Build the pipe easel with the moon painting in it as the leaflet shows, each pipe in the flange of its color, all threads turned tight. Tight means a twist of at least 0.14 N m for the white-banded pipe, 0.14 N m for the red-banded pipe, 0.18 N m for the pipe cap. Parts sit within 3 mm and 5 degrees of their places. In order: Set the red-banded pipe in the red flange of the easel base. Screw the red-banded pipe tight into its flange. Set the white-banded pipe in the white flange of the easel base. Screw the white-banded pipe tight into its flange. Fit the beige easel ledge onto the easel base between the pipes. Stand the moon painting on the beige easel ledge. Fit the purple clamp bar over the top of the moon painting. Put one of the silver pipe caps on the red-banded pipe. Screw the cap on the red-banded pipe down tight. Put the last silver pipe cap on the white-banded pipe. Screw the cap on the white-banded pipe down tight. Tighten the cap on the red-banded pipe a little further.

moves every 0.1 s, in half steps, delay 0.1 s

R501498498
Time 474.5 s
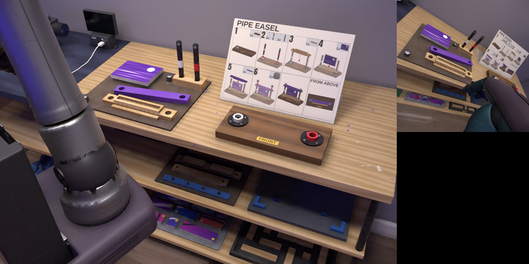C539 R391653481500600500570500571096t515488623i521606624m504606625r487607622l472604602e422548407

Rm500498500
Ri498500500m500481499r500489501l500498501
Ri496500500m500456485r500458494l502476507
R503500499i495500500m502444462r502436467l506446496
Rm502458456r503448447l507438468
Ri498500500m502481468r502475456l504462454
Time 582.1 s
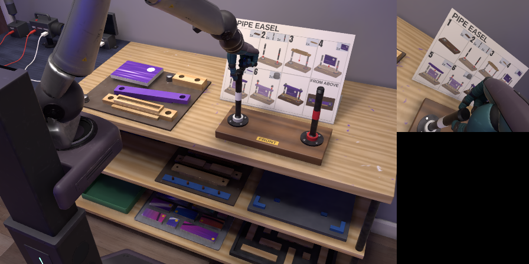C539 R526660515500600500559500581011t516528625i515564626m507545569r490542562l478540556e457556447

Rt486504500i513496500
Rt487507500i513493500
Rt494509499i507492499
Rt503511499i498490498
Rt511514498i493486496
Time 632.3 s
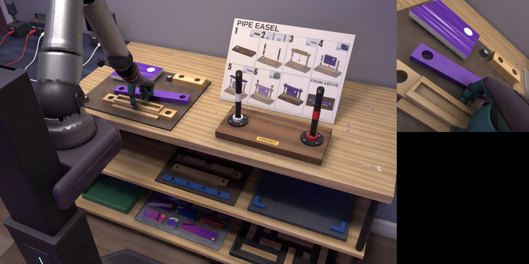C539 R438705545492599485543517589037t515520624i523572625m506572625r490540560l479540555e420566502

hold
hold
R503476497r499501498l500501498
R505450497
R517416493
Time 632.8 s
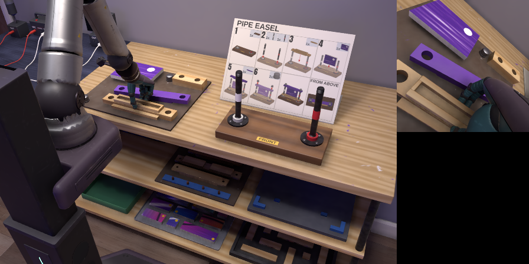C539 R439704545492598484543517588037t515520624i523572625m506572625r490541557l479540552e420565502

R532392485r500502499l500501499
R558384477
R577388468
R591394464
R596396463
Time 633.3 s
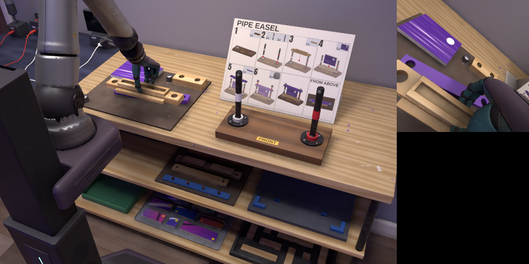C539 R448684542492599485543517588037t515520624i523572625m506572625r490543556l478542551e422554484

R596396462
R596396462e512474411
R596396462
R596398462
R598402462
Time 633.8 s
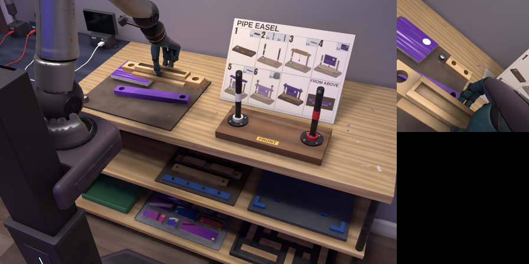C539 R467663535492599485543517588037t515520624i523572625m506572625r490543556l478542551e427547464

R603406460
R611422456
R618442452
R627466450
R632484448
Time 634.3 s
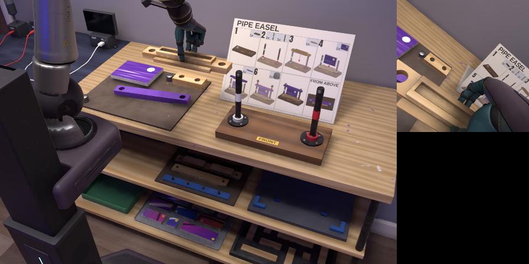C539 R488648527492599485543517589037t515520624i523572625m506572625r490543556l478542551e428546457

R634494449
R635498447t502529491
R633498446
R633498446
R633498446
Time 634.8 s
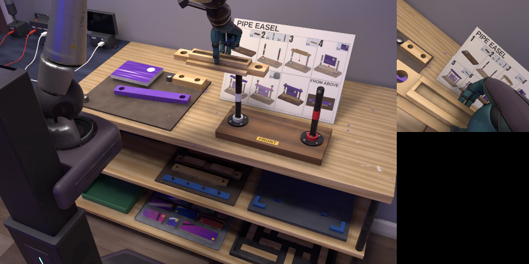C539 R515647517492598485543517589037t515520624i523572625m506572625r490543556l478542551e441550459

R633498446
R633498446
R630498447
R620498452
R603500460
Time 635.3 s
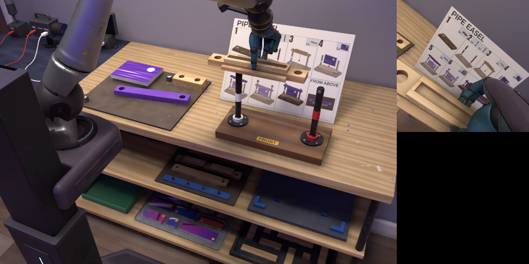C539 R542647507492598485543517589037t515521624i523572625m506572625r490543556l478542551e458558459

R579500469
R556502476
R532500485
hold
hold
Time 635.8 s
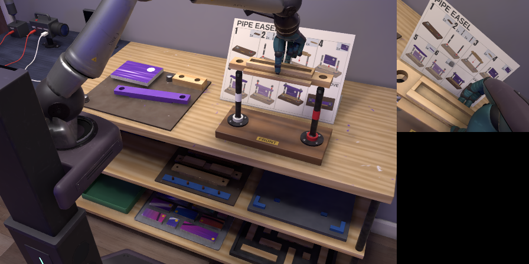C539 R556647501492599485543517589037t515521624i523572625m506572625r490543556l478542551e470566459

hold
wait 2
Rt501528492
R494498500
hold
R494496500
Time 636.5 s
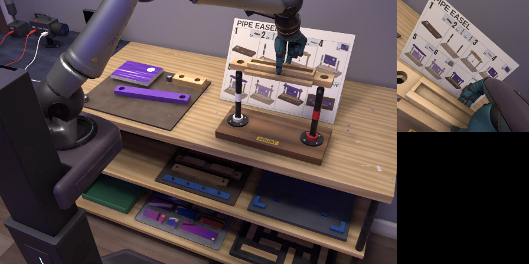C539 R556648501492599485543517589037t514520624i523572625m506572625r490543556l478542551e470567458

R496496501
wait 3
R496498499
R496502499
R494506498502500501500
R494510498
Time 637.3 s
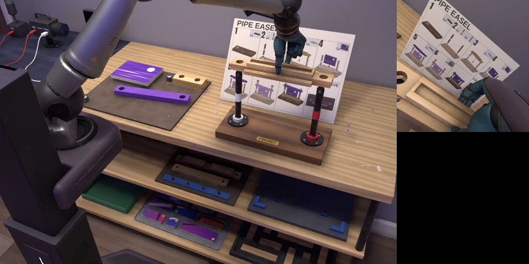C539 R555648501492599485543517589037t514520624i523572625m506572625r490543556l478542551e470566459

R495510496
R495510496
R494510498
R496512499
R496512499
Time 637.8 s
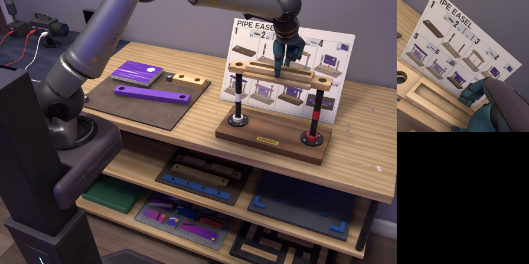C539 R555650501492599486543517589037t514520624i523572625m506572625r490543556l478542551e470567458

R498510499
R498508499t503529492
hold
hold
R496498499
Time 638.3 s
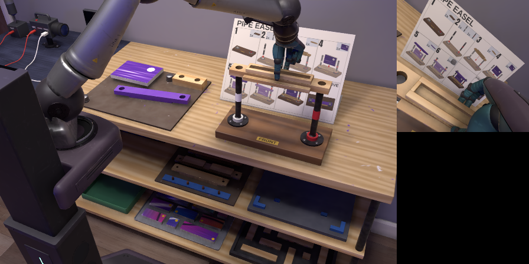C539 R555653501492599486543517589037t514520624i523572625m506572625r490543556l478542551e471567458

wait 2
R496506499
R496518499
R498536499
R498548499
R498556499
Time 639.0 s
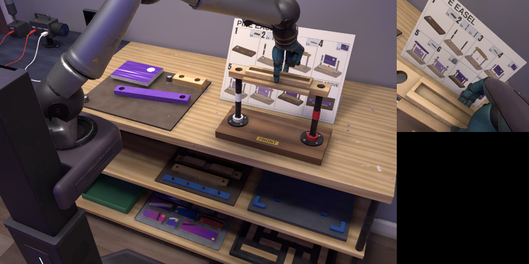C539 R555655501492599485543517589037t514520624i523572625m506572625r490543556l478542551e472568458

R498558499
R498558499
R496560499
R496560499
R498560499
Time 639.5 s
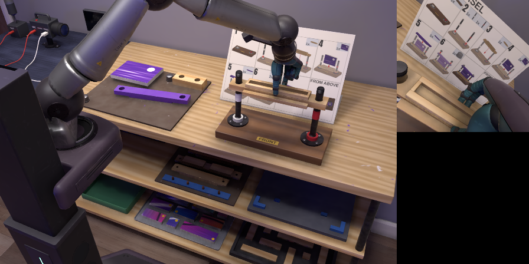C539 R555667501492599485543517589037t514520624i523572625m506572625r490543556l478542551e475572458

R498562499501500498500
R498560499
R496562499
R496560499
R496560499
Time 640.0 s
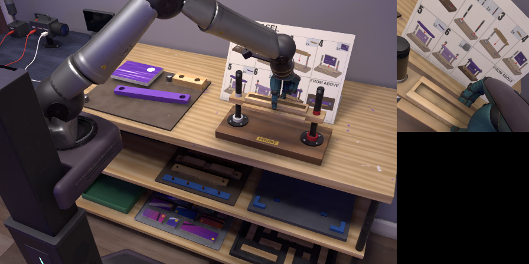C539 R555680501492599486543516589037t514520624i523572625m506572625r490543556l478542551e480577458

R498558499
R498550499
R498540499
hold
hold
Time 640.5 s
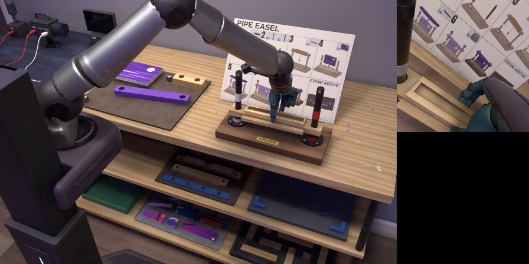C539 R555692501492599486543516589037t514520624i523572625m506572625r490543556l478542551e484583458

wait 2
R498498499
hold
R498500499
R496502499
R496504499
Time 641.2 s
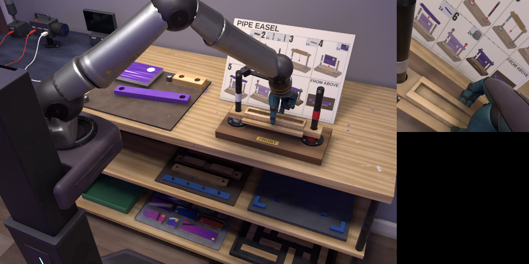C539 R555693501492599486543516589037t514520624i523572625m506572625r490543556l478542551e485584458

R496506499501500503500
R496506499
R498508499
hold
hold
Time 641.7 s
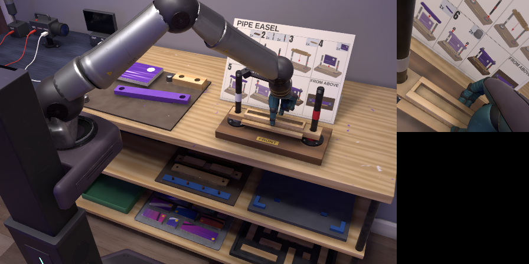C539 R555695501491599486543516589037t514520624i523572625m506572625r490543556l478542551e485585458

R498496499
hold
Rt504529492i499486497
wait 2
R496498499
Rt502520495i499490498m500491497
Rt500505500i500498500m500498500
Rt500498500i500502500m500501500
